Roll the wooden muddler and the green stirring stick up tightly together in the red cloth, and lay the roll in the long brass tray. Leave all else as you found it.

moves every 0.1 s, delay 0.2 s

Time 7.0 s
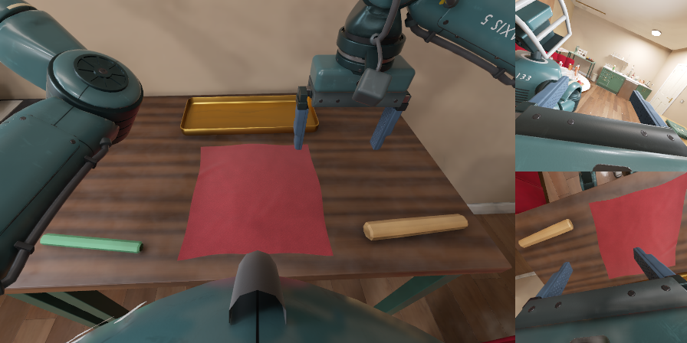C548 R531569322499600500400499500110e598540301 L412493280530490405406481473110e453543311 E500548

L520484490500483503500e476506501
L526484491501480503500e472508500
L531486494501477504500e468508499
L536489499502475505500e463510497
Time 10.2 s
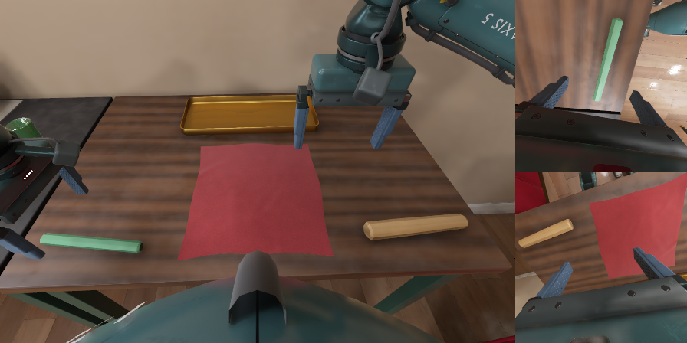C548 R531568322499600501400499500110e598540301 L420594302500600500490500400110e367547249 E500548

hold
hold
L501500501
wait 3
R504502499500503500460 L500500500500500500460
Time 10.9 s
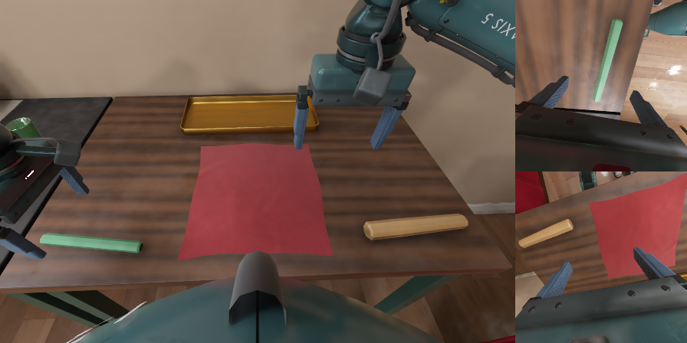C548 R531568322499600501400499500110e598540301 L420594302500600500490500400110e367547249 E500548

R508505498500507500460e511497493 L500500500500500500460
R514509496500512500460e517492488 L500500500500500501460
R518510495500515500460e520492485 L500501499500500501460
R520512494500517500500e521493483 L500502499500500500460
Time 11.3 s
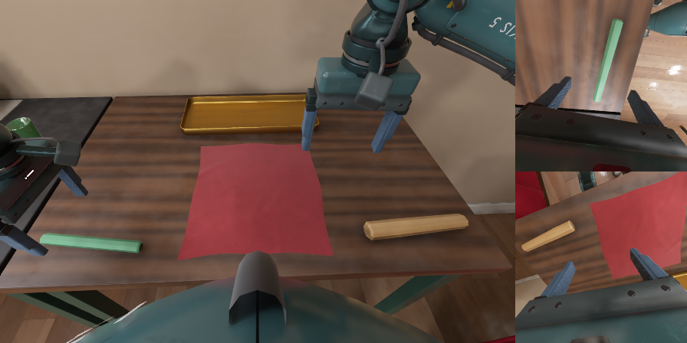C548 R533570321499600501400499507094e600539299 L420594302500600500490500400097e367547249 E500548

R521513494500518500500e519497483 L500502500500500500463
R521512494500518500500 L500502500
R521512494500518500500 L500503500
R521513494500518500500 L500504500
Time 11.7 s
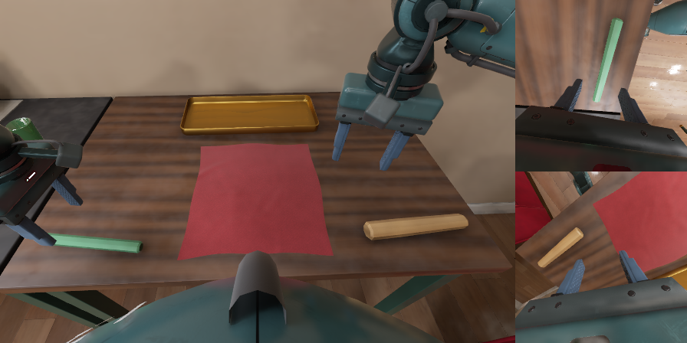C548 R542575319500600501406499533059e609536292 L420595302500600500490500400061e367547249 E500548

R521513494499518500500 L500504500
R521512495499517500500 L500504500
R521512495500517500500 L500504500
R521513494500518500500 L500505500
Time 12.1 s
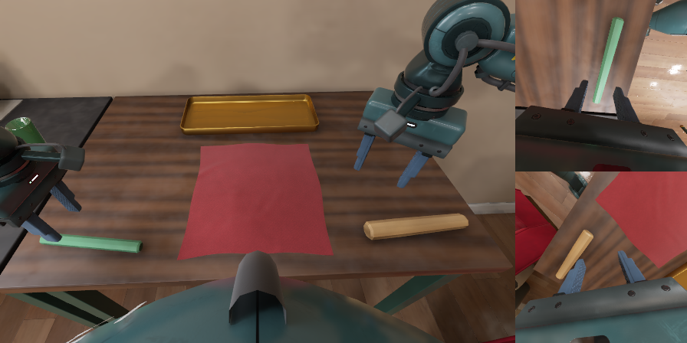C548 R551581316500600500418499557059e617539285 L420596302500600500490500400046e367548249 E500548

R521513494500518500500 L500505500
R521513494500518499500 L500504500
R521513494500518499500 L500504500
R521513494500517500500 L500504500
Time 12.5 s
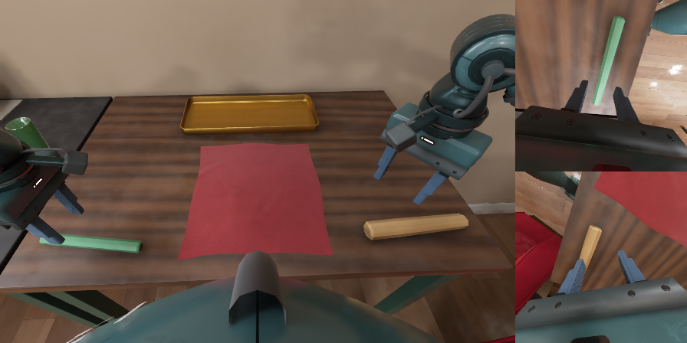C548 R560586314500600501436499577059e623542276 L420598302500600500490500400046e367548249 E500548

R522513494500517500500 L500503500
R521515495500518500500 L500502500
R518516495500518500500 L499502500
R514517496500517500500 L499502500
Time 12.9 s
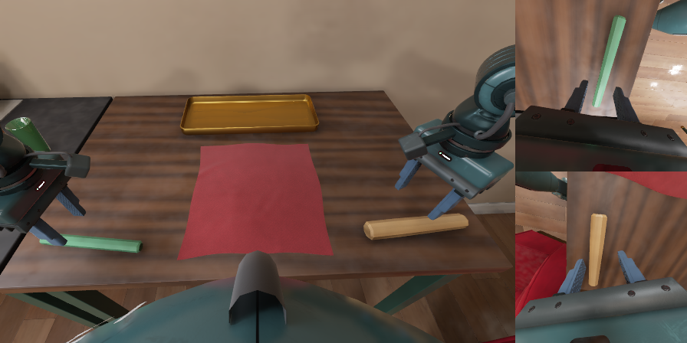C548 R571593311500600500462500592059e629544264 L420600302500600500490500400046e367548249 E500548

R510516497500516500500 L500502500
R505513499500513500500
R502509500500509500500
R500504500500505500500
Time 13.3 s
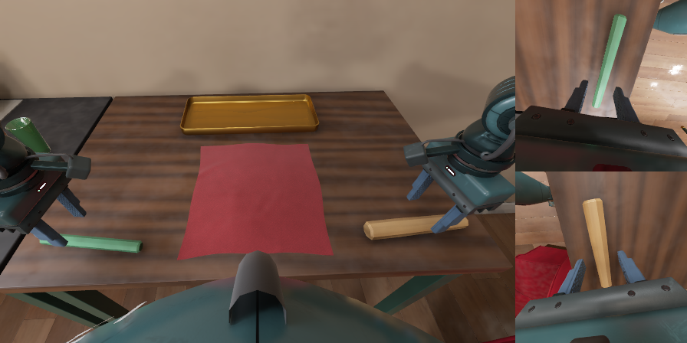C548 R575599310500600500483500598059e631545260 L420601302500600500490500400046e367548249 E500548

R500501500
hold
hold
R501505500 L500506498
R501512499500499500500 L500513496
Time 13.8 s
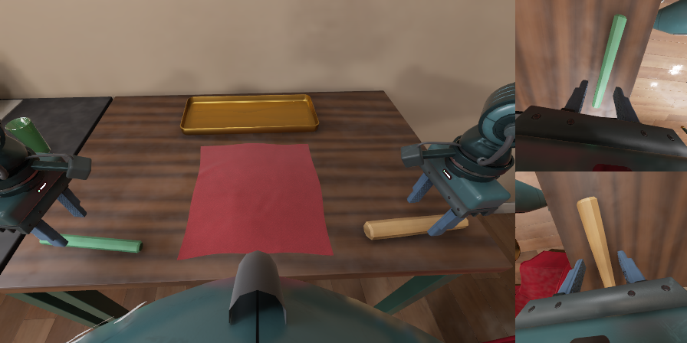C548 R575601310500600500489500599059e631545259 L420601302500600500490500400046e367548249 E500548

R501518499 L500520495
R501522500 L500523496501501501500
R500519500 L500521498
R500514500 L500515500500500500500
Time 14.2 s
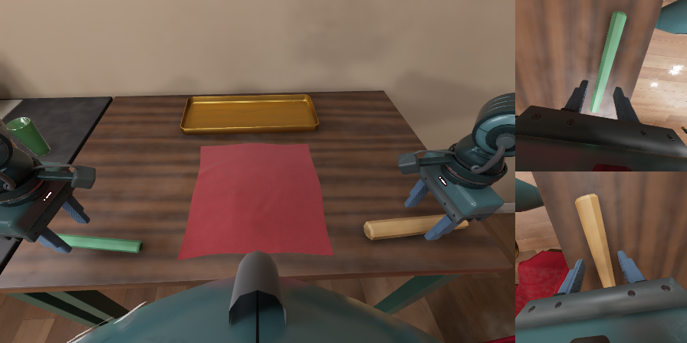C548 R576605310500600500488500599059e631546259 L420606301500600500490500400046e366549248 E500548

R500508500 L499508500
hold
hold
R500499500500500500460 L500500500500500500460
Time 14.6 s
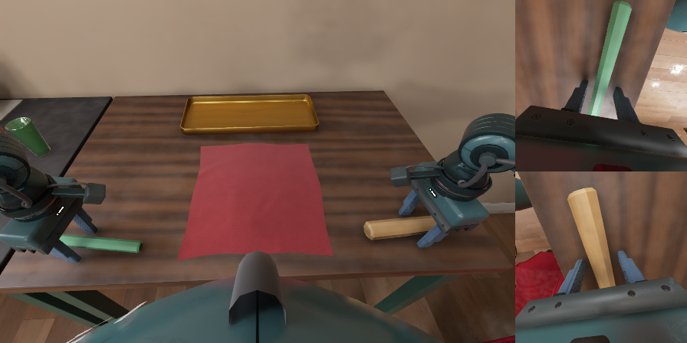C548 R576612310500600500488500599059e631548259 L420612300500600500490500401046e367550248 E500548

R500500500500500500460 L500500500500500500460
R500500500500500500460 L500500500500500500460
R500500500500500500460
R500500500500500500460
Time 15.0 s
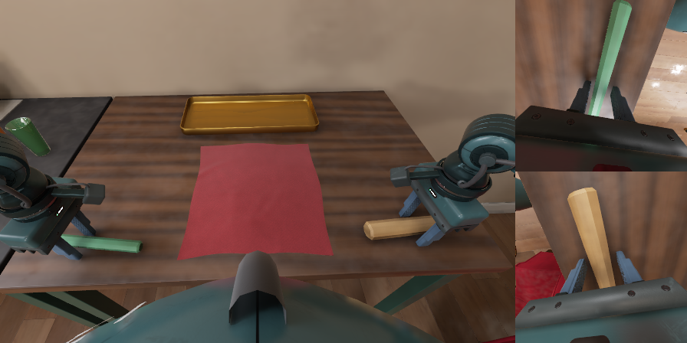C548 R576612310500600500488500599049e631548259 L420612300500600500490500401032e367550247 E500548

hold
R500499500
R500495500 L500496500
R500489500 L500490500
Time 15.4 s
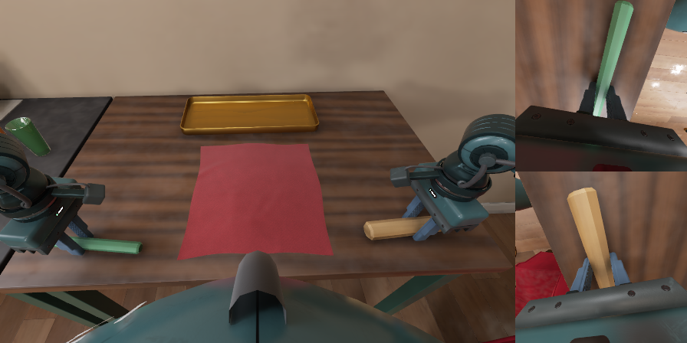C548 R576612310500600500488500599031e631548259 L420612300500600500490500401019e367550247 E500548

R500482500 L500481500
R500477500 L501476500
R500479500 L501479500
R500486500 L500487500
